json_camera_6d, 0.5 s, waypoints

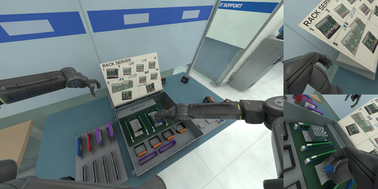R 119 175 619, 1 70 72, -83 -39 39, 8, tips 4 31 103, 22 48 104, 6 56 105, -8 27 56, -17 33 45. L -289 -22 607, 0 69 72, -8 72 -69, 58, tips 13 -4 105, 20 -75 105, 6 -74 105, -8 -34 56, -18 -33 50. Base. Camera 639, 0 -69 -72
{"right": {"position": [0.119, 0.175, 0.619], "rotation": [-0.554, 0.599, -0.578, -0.832, -0.394, 0.389], "gripper": 0.008, "thumb": [0.004, 0.031, 0.103], "index": [0.022, 0.048, 0.104], "middle": [0.006, 0.056, 0.105], "ring": [-0.008, 0.027, 0.056], "little": [-0.017, 0.033, 0.045]}, "left": {"position": [-0.289, -0.022, 0.607], "rotation": [0.997, 0.053, -0.054, -0.076, 0.721, -0.689], "gripper": 0.058, "thumb": [0.013, -0.004, 0.105], "index": [0.020, -0.075, 0.105], "middle": [0.006, -0.074, 0.105], "ring": [-0.008, -0.034, 0.056], "little": [-0.018, -0.033, 0.050]}, "base": [0.000, 0.000, 0.000]}

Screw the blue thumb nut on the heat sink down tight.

{"right": {"position": [0.117, 0.172, 0.620], "rotation": [-0.985, 0.126, -0.119, -0.173, -0.717, 0.675], "gripper": 0.000, "thumb": [0.018, 0.064, 0.084], "index": [0.018, 0.037, 0.099], "middle": [0.005, 0.042, 0.100], "ring": [-0.008, 0.027, 0.056], "little": [-0.017, 0.033, 0.045]}, "left": {"position": [-0.291, -0.021, 0.606], "rotation": [0.997, 0.051, -0.055, -0.075, 0.722, -0.688], "gripper": 0.058, "thumb": [0.013, -0.004, 0.105], "index": [0.020, -0.075, 0.105], "middle": [0.006, -0.074, 0.105], "ring": [-0.008, -0.034, 0.056], "little": [-0.018, -0.033, 0.050]}, "base": [0.000, 0.000, 0.001]}
